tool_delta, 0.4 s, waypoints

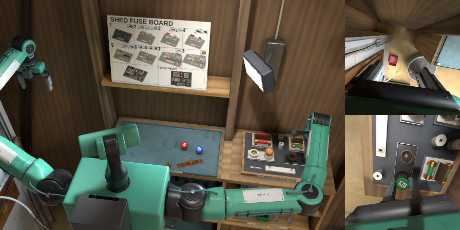R 584 1318 1102, 0 100 0, -17 0 99, 33. L -607 1045 1276, 0 100 0, 99 0 -15, 110. Base. Camera 1387, -1 69 72, 100 2 0

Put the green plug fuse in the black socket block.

R500500502501499608467 L500500500 B500500500
